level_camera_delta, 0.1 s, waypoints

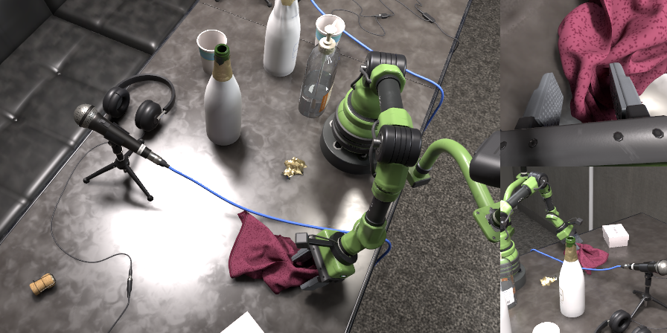R 154 994 338, -59 79 -17, -25 2 97, 54. Camera 1766, 3 86 51, 100 -4 0

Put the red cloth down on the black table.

R500474500500501500540
